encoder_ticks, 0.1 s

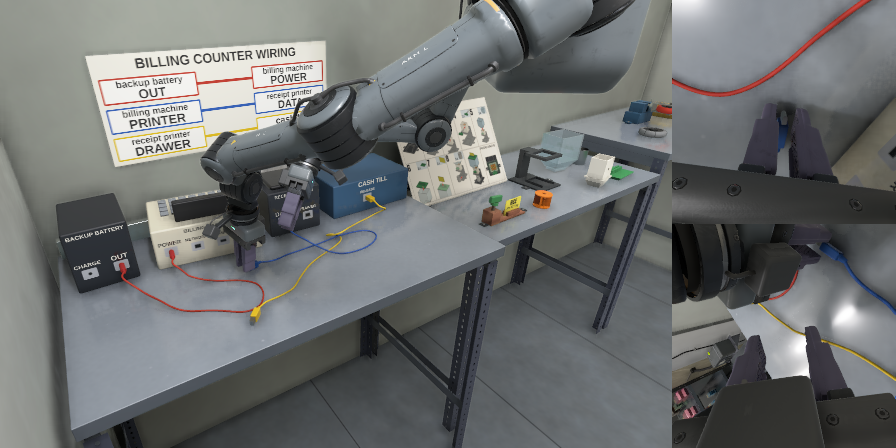R joints 15 6 -21 90 -67 -47 92, 474 33 123, 23 60 -76, 10 -79 -60, 40. L joints 56 6 -74 42 -62 -28 -17, 573 58 27, 10 -8 -99, 77 -62 13, 16. Torso joints 588. Base. Camera 250 851 560, 12 -88 -46, -99 -13 -1
2220,2114,1807,3071,1287,1514,3096,40,2689,2112,1208,2521,1343,1729,1854,16,588,0,0,2048

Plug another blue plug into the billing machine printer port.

2220,2114,1807,3070,1287,1514,3096,40,2686,2098,1202,2489,1362,1739,1835,16,588,0,0,2048
